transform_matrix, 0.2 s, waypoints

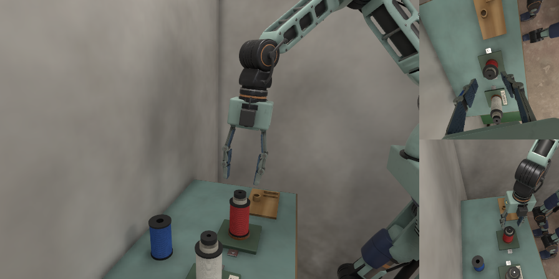R 501 205 186, 9 3 -100, -100 -2 -9, 65. Camera 388 787 437, 31 -91 -27, -95 -32 0
matrix: 0.027 -0.995 0.094 0.501 -0.999 -0.024 0.034 0.205 -0.032 -0.095 -0.995 0.186; gripper: 0.065

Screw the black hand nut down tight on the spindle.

matrix: 0.061 -0.974 0.219 0.491 -0.994 -0.041 0.097 0.201 -0.086 -0.224 -0.971 0.210; gripper: 0.074
